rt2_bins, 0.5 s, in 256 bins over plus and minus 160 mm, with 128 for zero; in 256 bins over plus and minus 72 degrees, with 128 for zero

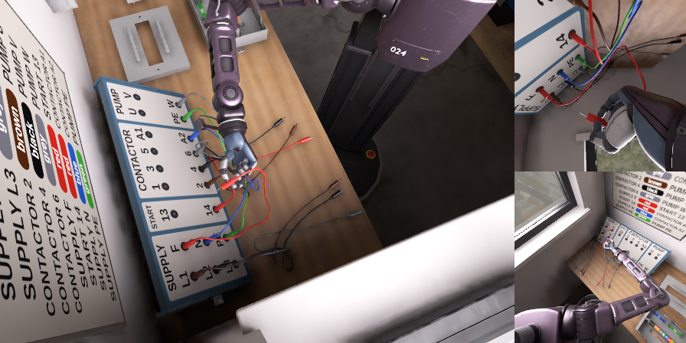R 543 -301 234, 95 8 29, 15 70 -70, 2, tips 15 28 91, 16 48 93, 5 38 53, -8 36 47, -19 36 42. Base. Camera 750 -201 958, -33 -7 -94, -32 95 4

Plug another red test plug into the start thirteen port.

0 161 90 111 141 155 126 254 128 127 129 127 128 130 128 128 128 128 128 128 128 128 128 128 128 128
